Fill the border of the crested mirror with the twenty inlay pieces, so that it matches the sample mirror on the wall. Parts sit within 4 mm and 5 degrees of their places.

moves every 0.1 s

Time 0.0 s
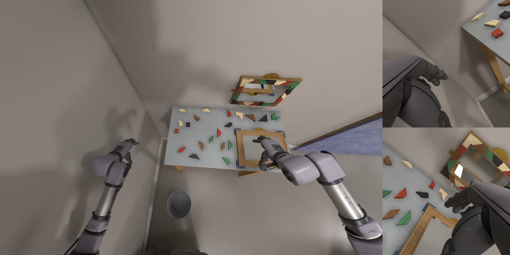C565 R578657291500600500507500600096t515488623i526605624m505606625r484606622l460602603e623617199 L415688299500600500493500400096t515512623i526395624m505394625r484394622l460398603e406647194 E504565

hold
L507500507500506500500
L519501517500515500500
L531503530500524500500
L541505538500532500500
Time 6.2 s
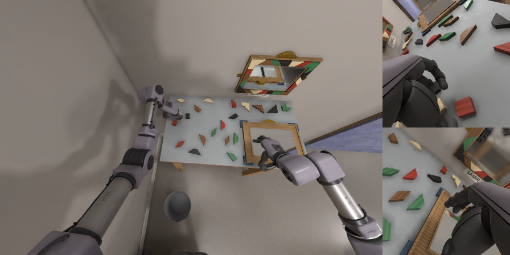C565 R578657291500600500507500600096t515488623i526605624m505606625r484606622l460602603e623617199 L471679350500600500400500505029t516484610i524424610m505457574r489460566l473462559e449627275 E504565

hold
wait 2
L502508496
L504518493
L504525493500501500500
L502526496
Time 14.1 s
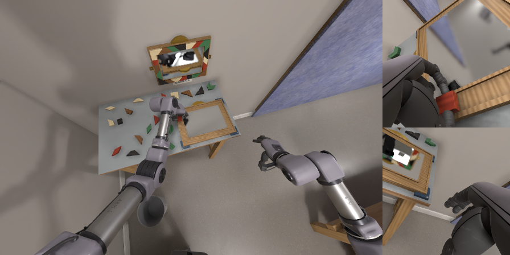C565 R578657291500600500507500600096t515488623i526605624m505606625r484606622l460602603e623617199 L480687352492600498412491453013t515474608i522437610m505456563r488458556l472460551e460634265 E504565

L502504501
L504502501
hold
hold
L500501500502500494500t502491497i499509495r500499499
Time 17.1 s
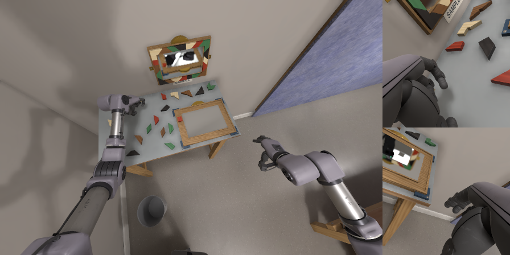C565 R578657291500600500507500600096t515488623i526605624m505606625r484606622l460602603e623617199 L413678365501600499463500407029t515484609i524423610m505456574r489460566l473462559e421634265 E504565

L434509511501480501500
L443509509501483501500
L456507506501486501500
L477504504500492501500
L493502502
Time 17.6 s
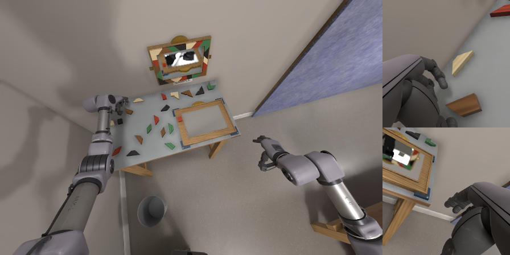C565 R578657291500600500507500600096t515488623i526605624m505606625r484606622l460602603e623617199 L390681369500600500486500401029t515484609i524423610m505456574r489460566l473462559e412627270 E504565

hold
hold
L505509500t500496500i500501500
L509517500t500493500i500504500
L509519500i500505500
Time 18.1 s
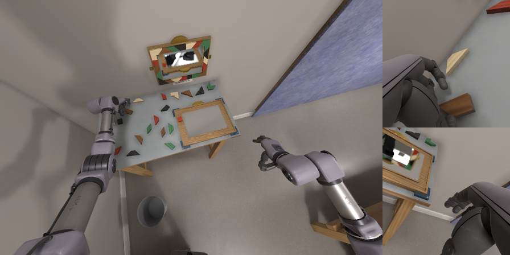C565 R578657291500600500507500600096t515488623i526605624m505606625r484606622l460602603e623617199 L393686369500600500486500401023t515479609i523426610m505456574r489460566l473462559e414627270 E504565

L505516500501500500500i499505500
L501512501i499505500
L500510500t500499500i499505500
L500505500t500499500i500505500
L500503500t500498500i500506500
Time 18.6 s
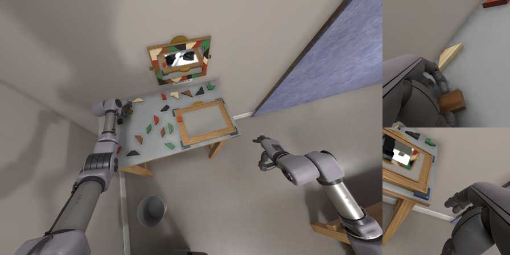C565 R578657291500600500507500600096t515488623i526605624m505606625r484606622l460602603e623617199 L394691369500600501486501401016t516476609i523434610m505456574r489460566l473462559e416627271 E504565

Lt500497500i500506500
Lt500497500i500506500
Lt500499499i500502498
Lt501494497i500506496m500500497r500499498l500500498
Lt501489496i499510494r500500497
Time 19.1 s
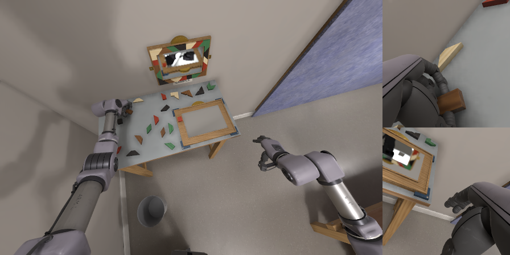C565 R578657291500600500507500600096t515488623i526605624m505606625r484606622l460602603e623617199 L394691369500600501486501401013t515475608i522437609m505456573r489460565l473462558e416626271 E504565

Lt501489496m500500497l500500497
Lt501488496i499512494m500500497r500500497
Lt502488496m500500497r500500497l500500498
L499500500m500500497l500500498
Lm500500497r500500497l500500498
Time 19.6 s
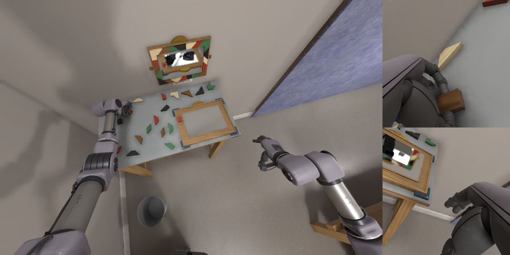C565 R578657291500600500507500600096t515488623i526605624m505606625r484606622l460602603e623617199 L393692369500600500486500401012t515474608i522437610m505456568r489460560l473462555e416626271 E504565

hold
Lm500500497r500499497l500499498
L500496500
L500490500m500500497r500499498l500499498
L503483498500496500500
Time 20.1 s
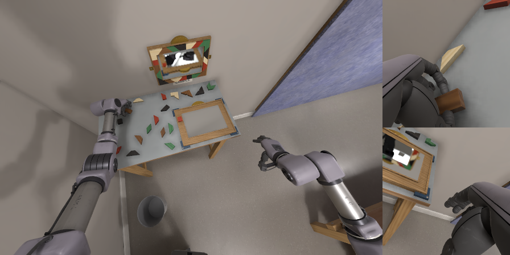C565 R578657291500600500507500600096t515488623i526605624m505606625r484606622l460602603e623617199 L393689369500600501486501401012t515474608i522437610m505456564r488459557l473461552e415627271 E504565

L508477495500488500500
L517478489499478500500m500499499r500498499l500499499
L525484484499468500500
L530491482500461500500
L531495481500459500500
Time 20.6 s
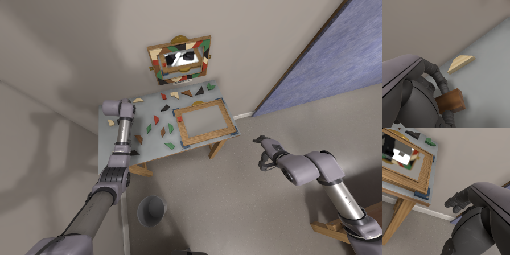C565 R578657291500600500507500600096t515488623i526605624m505606625r484606622l460602603e623617200 L404680362500600500538500407013t515474608i522437610m505455563r488457555l472460551e424639260 E504565

L531497481500458500500
L531499482500458500500
L532501481499458500500
L532502481499458501500
L532504482499458501500
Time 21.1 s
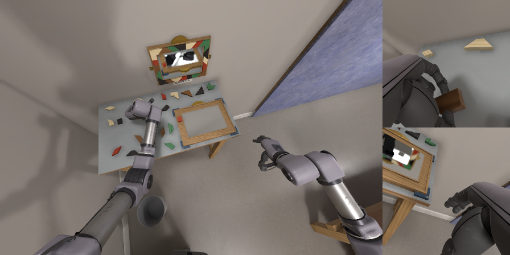C565 R578657291500600500507500600096t515488623i526605624m505606625r484606622l460602603e623617200 L420680352500600501591500459013t515474608i522437610m505455563r488457555l472460551e446641259 E504565

L532505482499459500500
L530505483499462500500
L525505486499468500500
L517503490499478500500
hold
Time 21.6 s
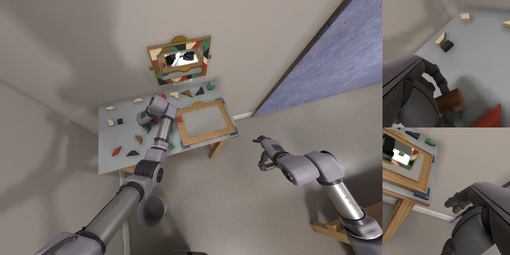C565 R578657291500600500507500600096t515488623i526605624m505606625r484606622l460602603e623617199 L432682344500600501599500514013t515474608i522437610m505455563r488457555l472460551e457634265 E504565

L502501499499498500500
hold
hold
B500498501
B502492505
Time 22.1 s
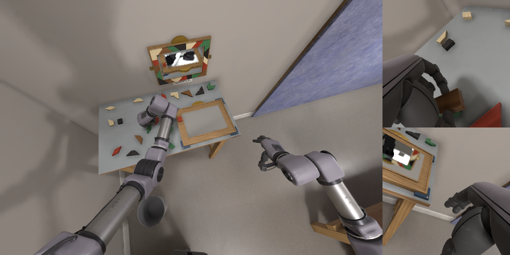C565 R578657291500600500507500600096t515488623i526605624m505606625r484606622l460602603e622617199 L432682344500600500599500514013t515474608i522437610m505455563r488457555l472460551e458634266 E504565

B504482510
B506471515
B507461519
B509454523
B510448527
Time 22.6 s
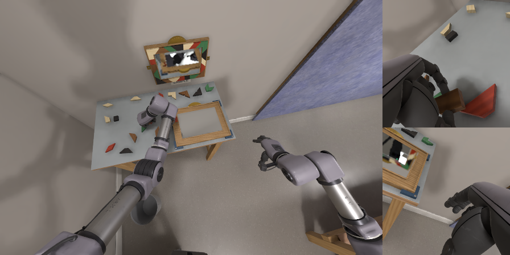C565 R578657290500600500507500600096t515488623i526605624m505606625r484606622l460602603e620617198 L432682344500600500599500514013t515474608i522437610m505455563r488457555l472460551e456634266 E504565

B512441530
B513436533
B514433534
B514433534
B515432535
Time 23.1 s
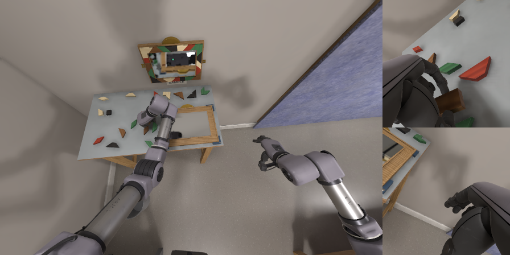C565 R578657290500600500507500600096t515488623i526605624m505606625r484606622l460602603e619617197 L432682344500600500599500514013t515474608i522437610m505455563r488457555l472460551e455634266 E504565

B515433535
B514436533
B512439531
B511445529
B509453524
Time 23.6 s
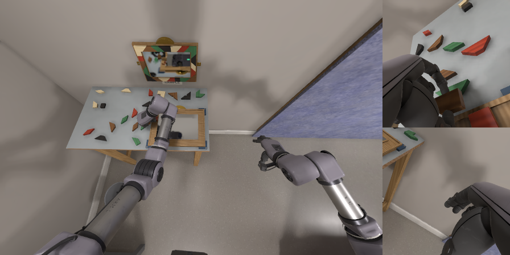C565 R578657291500600500507500600096t515488623i526605624m505606625r484606622l460602603e620617198 L433682344500600500599500514013t515474608i522437610m505455563r488457555l472460551e455634266 E504565

B508462520
B506469516
B504478511
B502488506
hold
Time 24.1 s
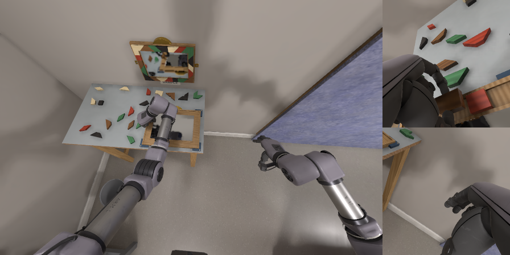C565 R578657291500600500507500600096t515488623i526605624m505606625r484606622l460602603e622617199 L433682344500600500599500514013t515474608i522437610m505455563r488457555l472460551e457634266 E504565

hold
hold
hold
hold
hold
L503502499499501499500
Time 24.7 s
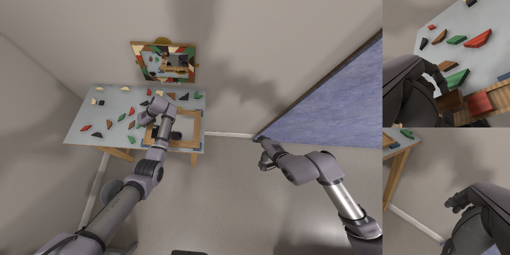C565 R578657291500600500507500600096t515488623i526605624m505606625r484606622l460602603e623617199 L433682344500600500599500514013t515474608i522437610m505455563r488457555l472460551e458634266 E504565

L506504498
L505505498499501497500
L501506499500500495500
L498506500500500495500
L499507500500500496500
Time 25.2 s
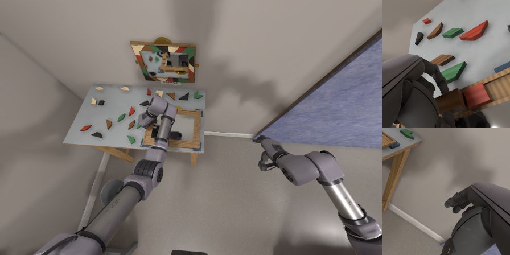C565 R578657291500600500507500600096t515488623i526605624m505606625r484606622l460602603e623617199 L434685344506600499599494513013t515474608i522437610m505455563r488457555l472460551e457634266 E504565

L500508500500500497500
L500508500
L498504501
L496502502
L497500502500500501500t503489496i499513494
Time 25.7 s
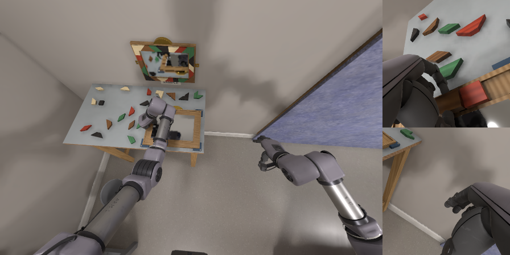C565 R578657291500600500507500600096t515488623i526605624m505606625r484606622l460602603e623617199 L434688344509600499599492513013t515474608i522437610m505455563r488457555l472460551e456634266 E504565

hold
L498500500
hold
L499500500500500501500t502491497i499510495
L500501500500500506500t501497499i500503499
L501502500500500510500t500501500i500499500
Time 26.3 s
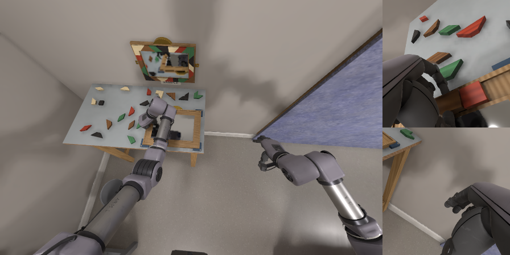C565 R578657291500600500507500600096t515488623i526605624m505606625r484606622l460602603e623617199 L434688344504600499599496513013t515474608i522437610m505455563r488457555l472460551e457634266 E504565

L501502500501500507500
L500501500t500501500i500499500
Lt500501500i500499500
L500499500t500504500i500497500
L500496500t500507500i501491499m500501503r500501503l500501502
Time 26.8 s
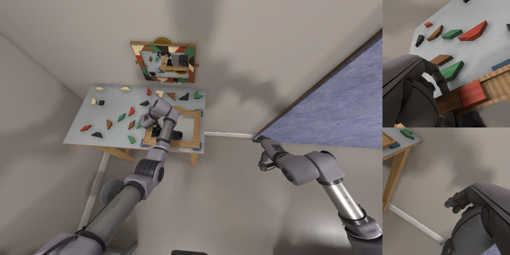C565 R578657291500600500507500600096t515488623i526605624m505606625r484606622l460602603e623617199 L434688344498600500599502513017t515476608i523435610m505455563r488457555l472460551e458633266 E504565

L500491499t500509501i501490499m500501506r500503506l500501504
L500486496499500499500t501504500i501493500r500503506l500501504
L499484493499500498500t501500500m500500506r500502506l500501505
L499489494m500500506r500500505l500501504
Ll500501503
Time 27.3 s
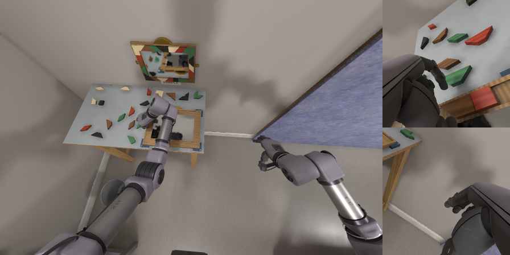C565 R578657291500600500507500600096t515488623i526605624m505606625r484606622l460602603e623617199 L433682342500600499599500513027t516483609i523425610m505456571r489460564l473462557e458635264 E504565

Lr500500502l500500502
Lm500500501l500500501
hold
hold
B503500495
B510501481
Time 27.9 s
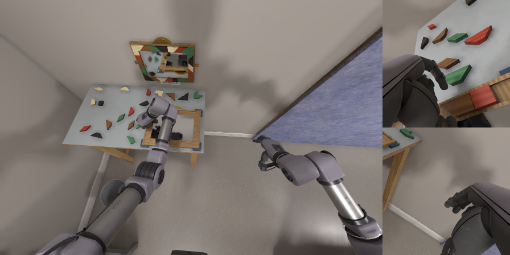C565 R578657290500600500507500600096t515488623i526605624m505606625r484606622l460602603e623617200 L433682342500600499599500513026t516482608i523425610m505456574r489460566l473462559e458635263 E504565

B520500463
B527500450
B528500448
B523500457
B514500474
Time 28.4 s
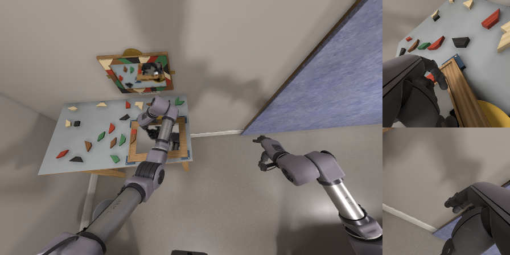C565 R578657291500600500507500600096t515488623i526605624m505606625r484606622l460602603e623617200 L433682342500600499599501513026t516482608i523425610m505456574r489460566l473462559e458635263 E504565

hold
hold
hold
hold
hold
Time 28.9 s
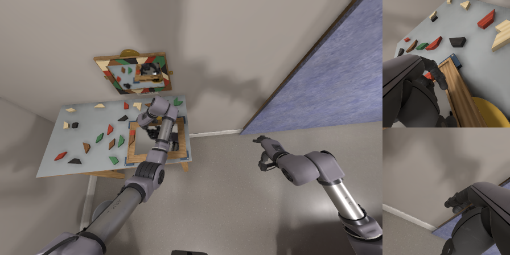C565 R578657291500600500507500600096t515488623i526605624m505606625r484606622l460602603e623617199 L433682342500600499599500513026t516482608i523425610m505456574r489460566l473462559e458635264 E504565

hold
L500500500
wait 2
L494493505500510500500
L487486511500522500500
L480486516500532500500
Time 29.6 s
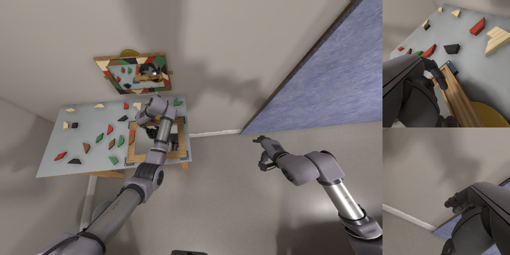C565 R578657291500600500507500600096t515488623i526605624m505606625r484606622l460602603e623617199 L431679344500600499600500497026t516482608i523425610m505456574r489460566l473462559e457637263 E504565

L477491519500538500500
L475495521501541500500
L475497521501541499500
L474499522501542499500
L475501522501541500500
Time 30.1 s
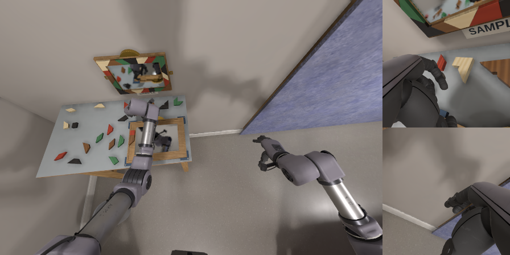C565 R578657291500600500507500600096t515488623i526605624m505606625r484606622l460602603e623617199 L418676355500600499573499431026t516482608i523425610m505456574r489460566l473462559e443641259 E504565

L475503523501542500500
L477503521501540499500
L479503519501535499500
L484503515501527499500
L492502508501516499500
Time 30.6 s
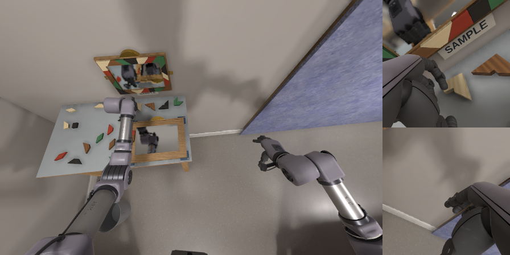C565 R578657291500600500507500600096t515488623i526605624m505606625r484606622l460602603e623617199 L407678366499600500515500401026t516482608i523425610m505456574r489460566l473462559e425637263 E504565

hold
hold
hold
hold
hold
Lt504498501i500497502m500500501
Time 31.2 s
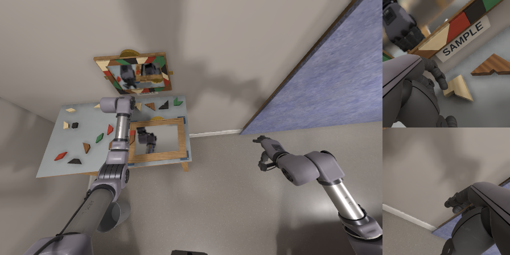C565 R578657291500600500507500600096t515488623i526605624m505606625r484606622l460602603e623617199 L406678366500600500510500400027t516482609i523425610m505456574r489460566l473462559e424637263 E504565

Lt526483504i502482507m500501515r500501507l500500501
Lt545462496i504458504m500471546r500492533l501501514
Lt545442481i505447493m500419544r497450553l496478540
Lt521435466i505457485m500398514r492406532l487435537
Lt495448468m500423486r491405497l483419511
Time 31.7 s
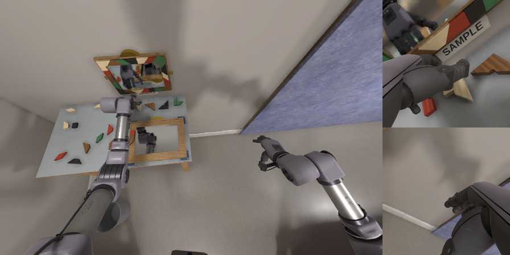C565 R578657291500600500507500600096t515488623i526605624m505606625r484606622l460602603e623617199 L406678366500600500510500400033t571416587i529366606m505369619r484392621l465422605e424637263 E504565

Li501490492r494442476l487441489
Lt492492496i500497498m500493494
Lt495503505i499506505m500520512r501505504l499497497
Lt493511513i498518514m500577511r505553522l504518511
Lt485516516i497522516m500603474r509597499l513563508
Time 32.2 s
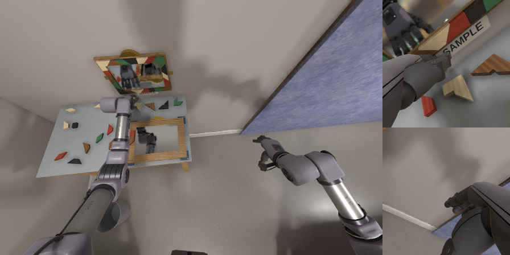C565 R578657291500600500507500600096t515488623i526605624m505606625r484606622l460602603e623617199 L406678366500600500510500400001t554405585i528372611m505406626r483390618l459394597e424637263 E504565

Lt478518513i498516511m500578441r507591456l516579475
Lt482513507r503552442l511557453
Lt489505500i499508504
Lt496504501m500500494r500500488
Lm500500498r500499494l500499495
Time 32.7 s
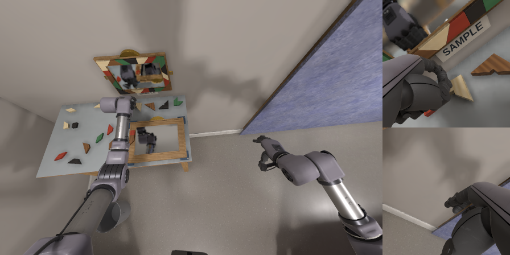C565 R578657291500600500507500600096t515488623i526605624m505606625r484606622l460602603e623617199 L406678366500600500510500400000t533420594i527389621m505460565r489463562l473464556e424637263 E504565

L500506502503500500500
L499516505510500501500l500500499
L499523505514500501500
L499524505515500501500
L499520506513500501500
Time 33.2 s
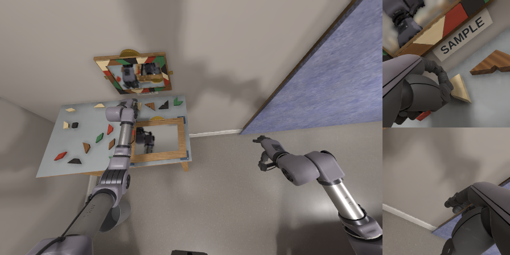C565 R578657291500600500507500600096t515488623i526605624m505606625r484606622l460602603e623617200 L406687370498598519510519402000t533422595i526390621m505460564r489463559l473464554e424640258 E504565

L500516506509500501500
L500512505505500501500
L500510504
L500507501
L500504498
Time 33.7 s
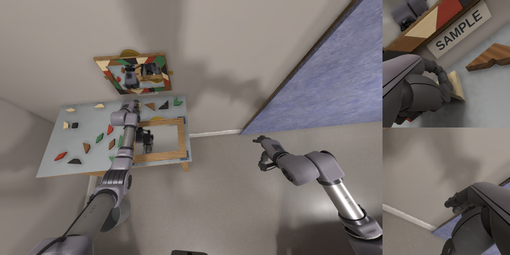C565 R578657291500600500507500600096t515488623i526605624m505606625r484606622l460602603e623617199 L406692372497597525509526404000t533422595i526390621m505460564r489463559l473464554e426641258 E504565

L500502494
L501500491
L501500489
L501500489
L500495492499500500500
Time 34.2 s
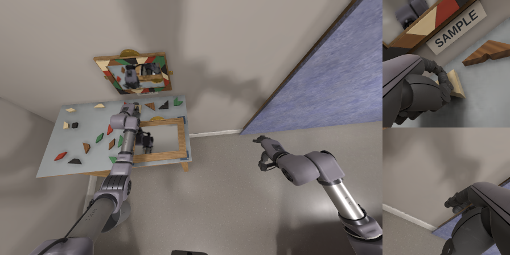C565 R578657291500600500507500600096t515488623i526605624m505606625r484606622l460602603e623617199 L406692367497597525510526404000t533422595i526390621m505460564r489463559l473464554e425643253 E504565

L500487498496500499500
L500478502491500499500
L500472502487500499500
L500472500485500498500
L500476500486500498500
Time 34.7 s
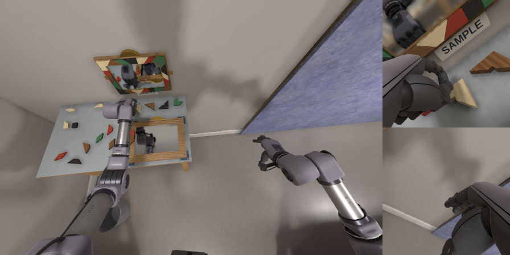C565 R578657291500600500507500600096t515488623i526605624m505606625r484606622l460602603e623617199 L406680366500600507510507401000t533422595i526390621m505460564r489463559l473464554e423640258 E504565

L500485501490500499500
L500492501
hold
hold
hold
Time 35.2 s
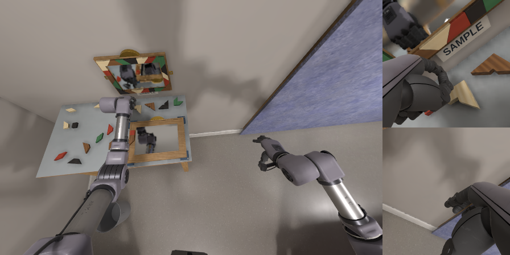C565 R578657291500600500507500600096t515488623i526605624m505606625r484606622l460602603e623617199 L406677366500600500510500401000t533422595i526390621m505460564r489463559l473464554e423637263 E504565

L500500500t500502502
Lt499516516i500502501m500499502
Lt494542529i500503502m500498505r500499502l500500501
Lt489568528i500505503m500498507r500498504l500499503
Lt485573513m500499506r500499504l500499504
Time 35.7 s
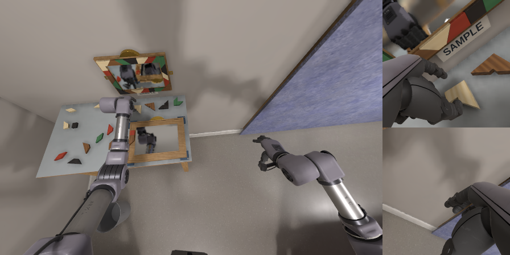C565 R578657291500600500507500600096t515488623i526605624m505606625r484606622l460602603e623617199 L406677366500600500510500401032t526473626i526393624m505458570r489462562l473463556e423637262 E504565

Lt488549501m500498505r500499504l500499504
Lt492526496m500498504r500499504
Lt496510497
hold
L499501501500500502500t500493501i500503501
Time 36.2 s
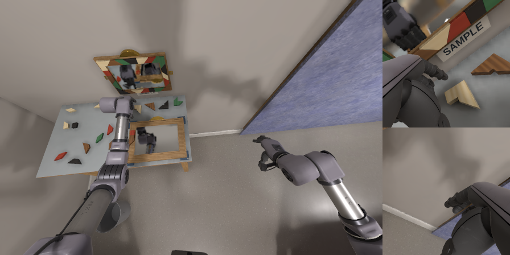C565 R578657291500600500507500600096t515488623i526605624m505606625r484606622l460602603e623617199 L406677366500600500510500401071t515511623i526395625m505456575r489460566l473463559e423637262 E504565

L496502503500498505500t500489501i499507501
L493505505500496509500t500486501i499510501
L491507507501494513500t500488495i499510500
L492508507501495514500t500489490i499510498
L493507506500496512500t500490486i499510493
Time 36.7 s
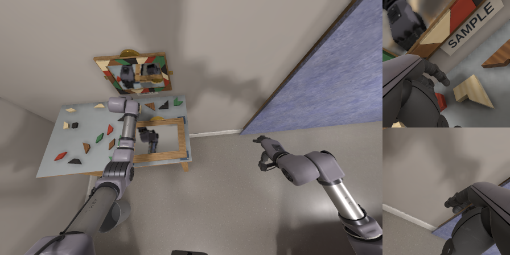C565 R578657291500600500507500600096t515488623i526605624m505606625r484606622l460602603e623617199 L402681369481598500517503402042t515491618i524411625m505456575r489460566l473463559e428636265 E504565

L495505504500497508500t500490488i499510489
Lt500496493i499509486
Lt500496497i499508490
Lt500495499i500503500m500500499r500499499
Lt500499500i500500499
